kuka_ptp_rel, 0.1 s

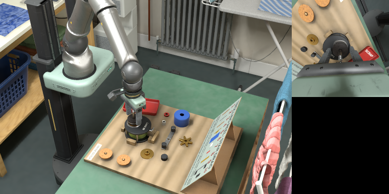R joints 23 25 -10 104 5 51 -95, 463 -257 107, 0 0 -100, -86 52 0, 61. Torso joints 527. Camera 992 -1269 1190, -32 69 -65, 91 42 -1

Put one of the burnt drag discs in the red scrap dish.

GRIP(47.4)
